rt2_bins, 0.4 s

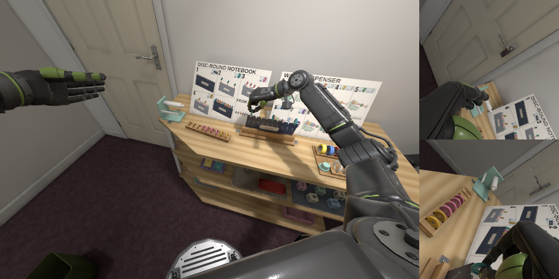R 594 -354 151, 28 -3 -96, 57 81 15, 0, tips 15 41 124, 16 55 125, 6 45 63, -10 43 56, -22 42 51. L 522 171 389, 39 -90 -20, -83 -44 34, 96, tips 15 12 123, 21 -106 124, 4 -106 125, -13 -107 122, -28 -104 102. Base. Camera 100 -20 544, 67 -17 -73, -24 -97 0

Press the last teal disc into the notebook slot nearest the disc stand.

0 127 128 117 129 128 128 255 128 128 128 128 128 128 128 128 128 128 128 128 128 128 128 128 128 128 128 128 128 0 128 128 128 128 128 128 128 128 128 128 128 128 128 128 128 128 128 128
